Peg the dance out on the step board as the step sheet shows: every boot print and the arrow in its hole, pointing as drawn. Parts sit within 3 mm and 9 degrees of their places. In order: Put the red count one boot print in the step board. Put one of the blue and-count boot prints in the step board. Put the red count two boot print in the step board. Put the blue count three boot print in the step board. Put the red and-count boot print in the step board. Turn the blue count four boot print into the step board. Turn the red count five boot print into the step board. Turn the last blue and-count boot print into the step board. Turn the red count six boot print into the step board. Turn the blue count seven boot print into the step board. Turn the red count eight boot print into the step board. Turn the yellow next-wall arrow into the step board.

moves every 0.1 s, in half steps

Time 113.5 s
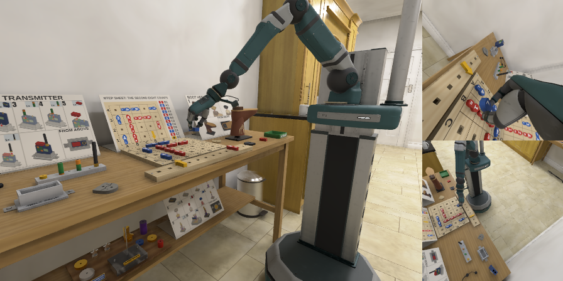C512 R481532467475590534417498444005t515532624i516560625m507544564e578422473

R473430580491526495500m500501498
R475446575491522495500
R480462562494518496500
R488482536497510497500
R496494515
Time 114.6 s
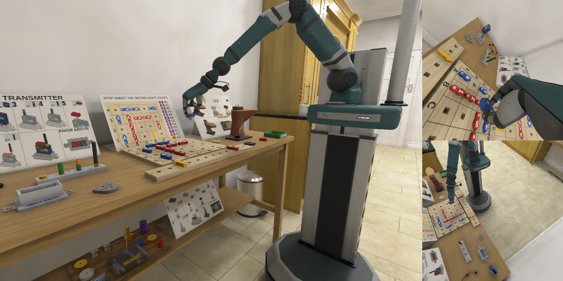C512 R476521481483593533409498458006t515532624i516560625m507545563e580419479

B517500500
R498502496500500500500 B526500500
B534500500
R500500500 B542500500
B550500500
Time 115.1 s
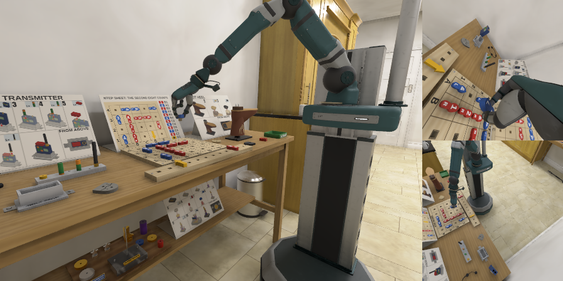C512 R465521469483593533409498458006t515532624i516560625m507545563e571419468

B557500500
B562500500
B567500500
B570500500
B572500500
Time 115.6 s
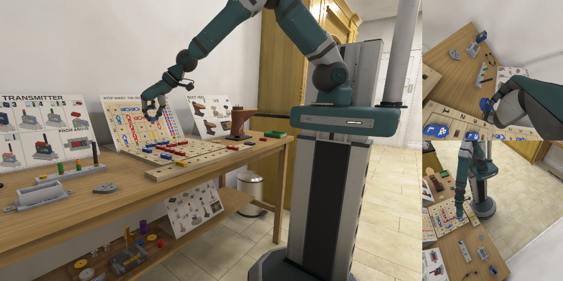C512 R442521444483593533409498458006t515532624i516560625m507545563e548419444

B573500500
B573500500
B572500499
B569500499
B565500500
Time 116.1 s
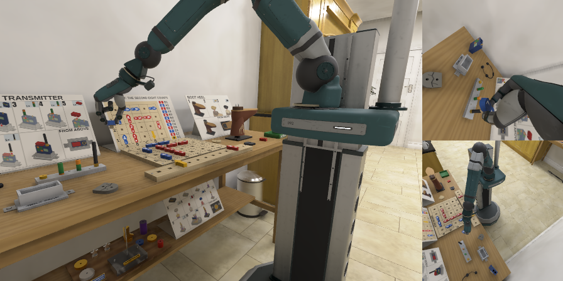C512 R416521416483593533409498458006t515532624i516560625m507545563e523419416

B560500500
B555500500
B548500500
B540500500
B532500500
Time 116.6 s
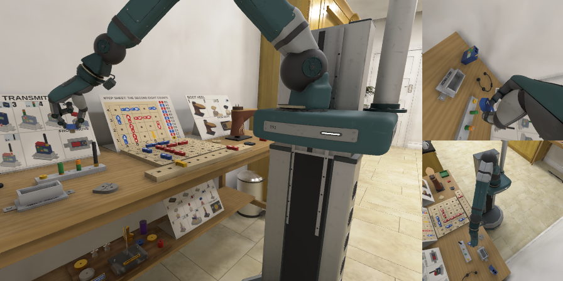C512 R399522398483593533409499458006t515532624i516560625m507545563e504419396

B524500500
B515500500
B506500499
B501500493
B499500483
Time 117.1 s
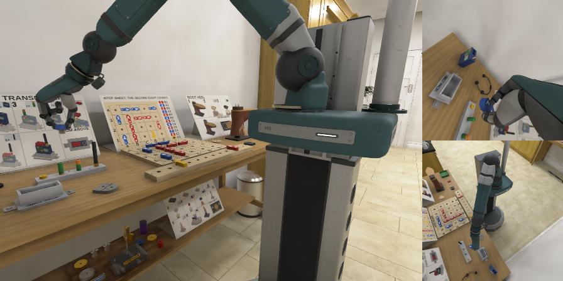C512 R395521396483593533409498459006t515532624i516560625m507545563e499419392

B499500470
R498500501 B500500459
R499500503 B500500449
R499500503 B500500440
B500500432
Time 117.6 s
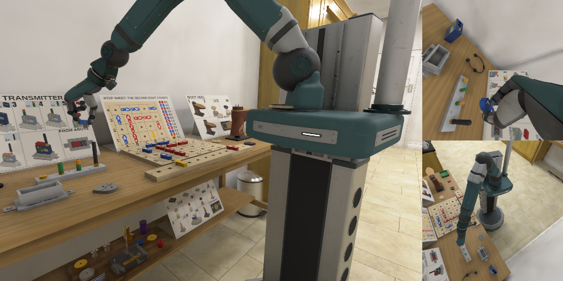C512 R397521426490593536403499475006t515532624i516560625m507545563e499419402

B500500425
R500500500 B500500421
R501500502 B500500419
B500500419
B500500420
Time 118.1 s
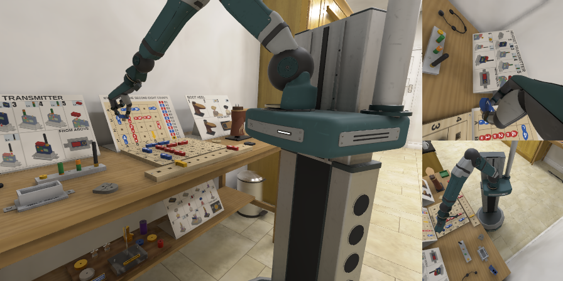C512 R411521473500593537400499504006t515532624i516560625m507545563e501419421

B500500423
B500500428
B500500434
B500500443
R499500498 B500500452
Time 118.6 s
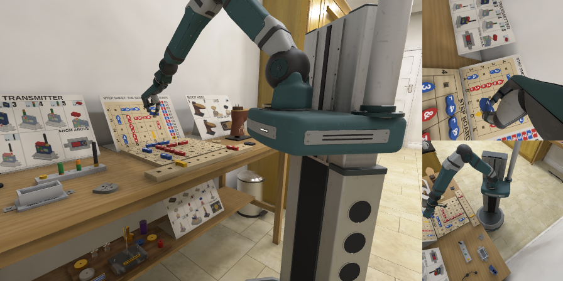C512 R432521507509593536404499528006t515532624i516560625m507545563e508419436

B500500463
B500500473
B500500486
R499498498
hold
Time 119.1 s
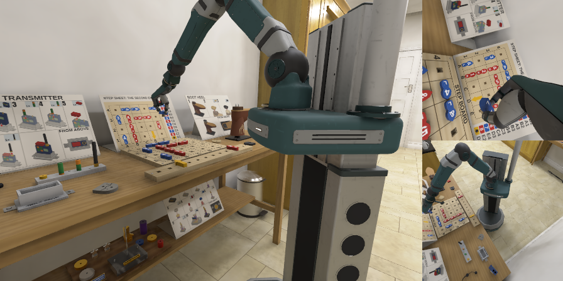C512 R439521515511593535406498534006t515532624i516560625m507545563e511419440

hold
hold
R514508518498508501500
R530518537495516502500
R544538555491522504500
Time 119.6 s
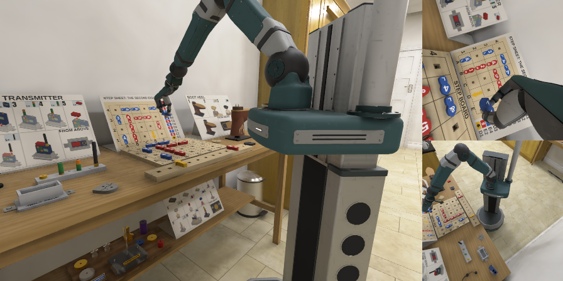C512 R443524520512594532409498541006t515532624i516560625m507545563e511420442

R553554564491526504500
R556566567491526504500
R556570567491526504500
R556570567491526504500
R555570563491524504500
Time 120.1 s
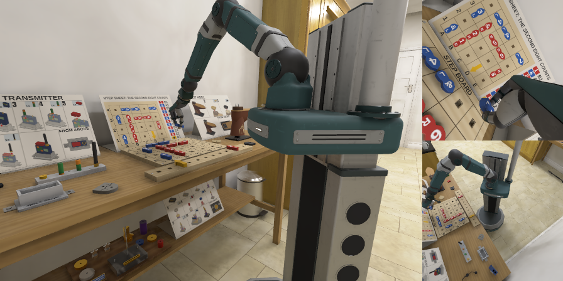C512 R456540535515597521420500559006t515532624i516560625m507545563e511430455

R544564550495518502500
R531554534497514503500
R517532519
hold
R503500501500500500500
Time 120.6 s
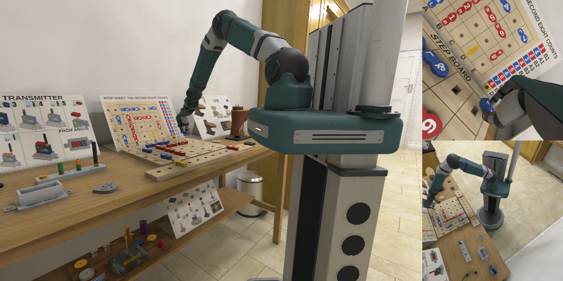C512 R462551543515598516426500568006t515532624i516560625m507545563e512438463

hold
hold
R499514498502498499500
R497526497501496497500
R497528497
R498518501
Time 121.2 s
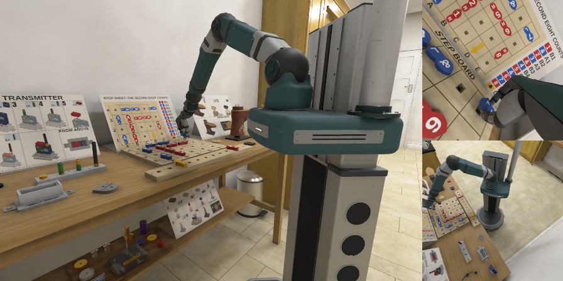C512 R462555542516597516425501566006t515532624i516560625m507545563e511441464

R500512500
R499510498
R498508496
R498506495
R497508497
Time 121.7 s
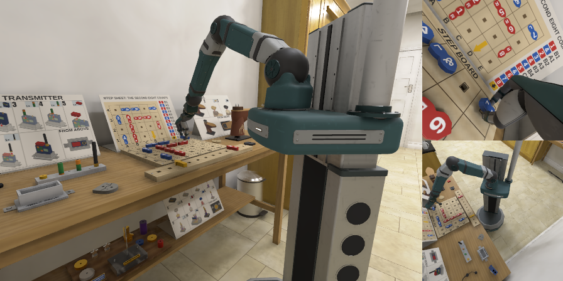C512 R462558542515597516425501566006t515532624i516560625m507545563e510442464

R497508497
R497508497500500500500
R498508496
R498506496
hold
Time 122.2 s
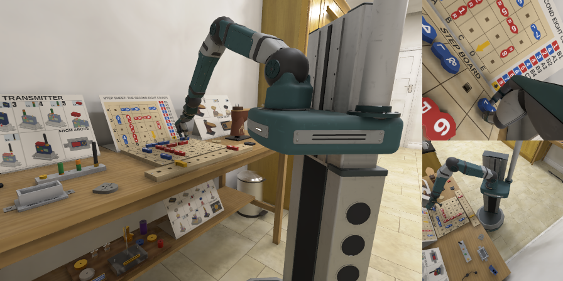C512 R461559541515597516425501566006t515532624i516560625m507545563e510443465

hold
hold
Rt500505499i501496499
R500498500t501500500i500499500
R500494500t500498500i500502500
R498488501t500497500i500503500
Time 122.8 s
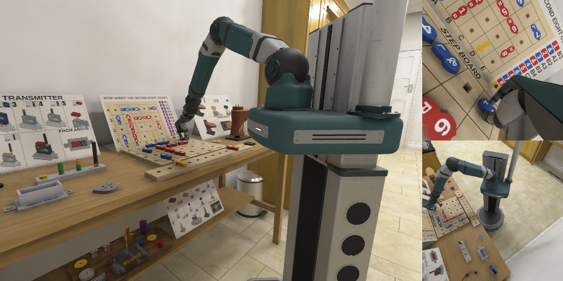C512 R461559541515597516425501566008t515530624i516562625m507545563e510443464

R498476501
R501466497t500500499i500500499
R510466489496492491500t500494500i500506500m500500502
R520472482491484480500i500507500m500499507
R525478478489478474500m500500507
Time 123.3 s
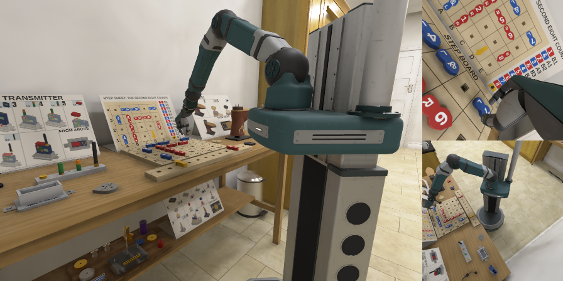C512 R463552539521597515422507562016t515525624i516568625m507544565e511438462

R529484476489476474500m500500506
R529490476489474474500i499502500m499500505
R531494475486472473500m499499504
R530494473484472474500m500500502
R530494473485474476500m500500501
